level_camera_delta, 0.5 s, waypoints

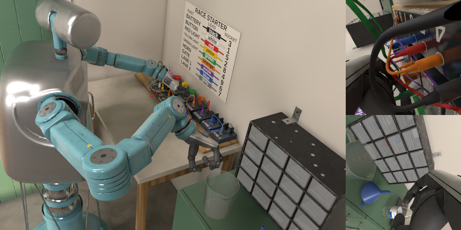R 163 697 707, 14 87 -48, 96 0 29, 12, tips 17 28 107, 17 66 108, 7 43 74. L 151 905 1522, 81 47 35, -42 5 91, 1, tips 18 -35 106, 19 -56 108, 7 -45 62. Base. Camera 994, 5 58 82, 100 -9 0

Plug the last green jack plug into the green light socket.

R500500500t500500500i500501500m500500500 L508513512502499498499t500495498i501505497m500500500 B500500500
